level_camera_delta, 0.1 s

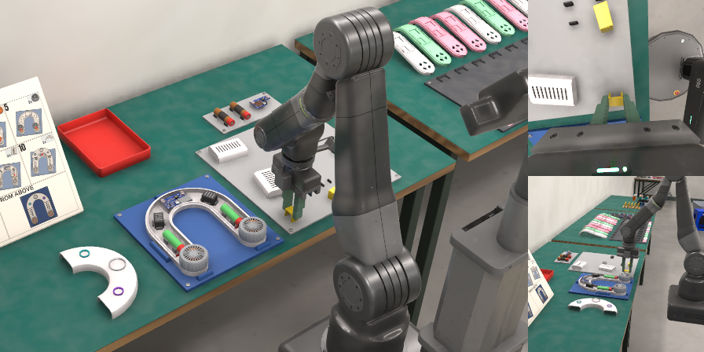R 132 1233 1434, 0 100 0, 58 0 -81, 25. Base. Camera 1259, 4 62 78, 100 -6 0

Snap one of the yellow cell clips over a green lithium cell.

R499482501500498500494 B500500500
